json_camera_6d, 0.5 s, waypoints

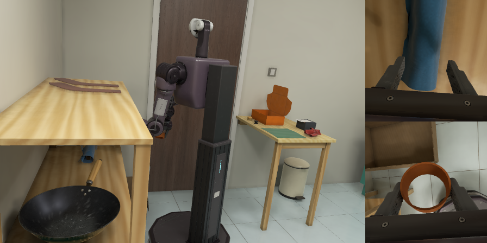R -161 98 2087, -32 80 50, 94 18 31, 66. L -520 142 1627, -11 93 34, 97 2 24, 64. Base. Camera 1409, 9 -96 -25
{"right": {"position": [-0.161, 0.098, 2.087], "rotation": [-0.157, -0.566, 0.809, 0.935, 0.178, 0.306], "gripper": 0.066}, "left": {"position": [-0.520, 0.142, 1.627], "rotation": [-0.213, -0.356, 0.910, 0.971, 0.024, 0.237], "gripper": 0.064}, "base": [0.000, 0.000, 0.000]}

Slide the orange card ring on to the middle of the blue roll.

{"right": {"position": [-0.161, 0.098, 2.087], "rotation": [-0.157, -0.566, 0.809, 0.935, 0.179, 0.306], "gripper": 0.064}, "left": {"position": [-0.522, 0.193, 1.638], "rotation": [-0.219, -0.361, 0.906, 0.969, 0.030, 0.247], "gripper": 0.024}, "base": [0.000, 0.000, 0.000]}
